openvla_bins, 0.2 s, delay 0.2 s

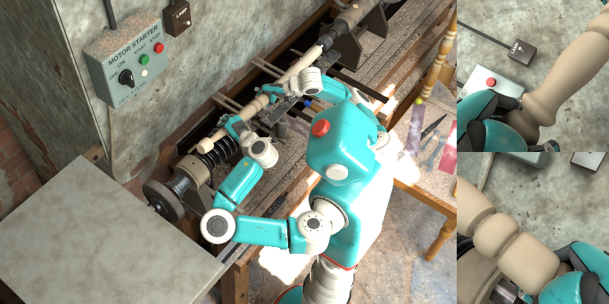R 87 -128 1491, -47 75 47, -77 -61 19, 0, tips 11 28 78, 14 33 80, 4 29 78, -7 27 77, -18 35 70. L 0 -67 1391, -45 5 89, 36 93 12, 16, tips 10 -16 82, 14 -43 83, 3 -43 83, -8 -43 80, -19 -43 72. Camera 1409, -2 -58 -81

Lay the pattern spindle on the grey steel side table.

128 128 128 128 128 128 0 128 128 128 128 128 128 128 128 128 128 128 128 128 128 128 128 128 128 128 128 128 0 128 130 128 128 128 128 128 130 128 128 130 128 129 130 128
